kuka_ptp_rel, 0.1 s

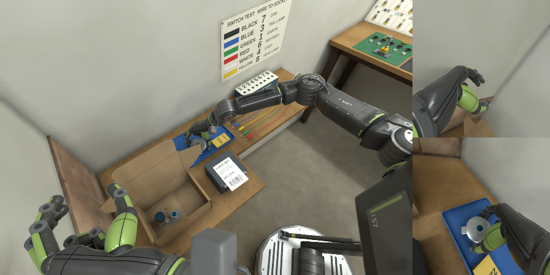R joints 82 49 -93 75 76 -42 41, 633 -289 23, 3 26 -97, 100 -7 1, 74, tips 15 2 125, 24 90 125, 7 91 125, -10 40 66, -21 39 60. L joints 87 31 -37 99 32 -76 105, 603 127 512, 70 -67 -26, -72 -66 -24, 46, tips 15 -16 124, 24 -77 125, 6 -77 125, -10 -40 66, -21 -39 60. Torso joints 381. Base. Camera 417 166 758, 21 -55 -81, -96 -27 -7

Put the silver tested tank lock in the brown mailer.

R: GRIP(65.6)
R: SET_thumb({thumb_x -0.5, thumb_y -4.4, thumb_z -0.1})
R: SET_index({index_x 0.0, index_y -1.7, index_z 0.0})
R: SET_middle({middle_x -0.5, middle_y 1.3, middle_z 0.0})
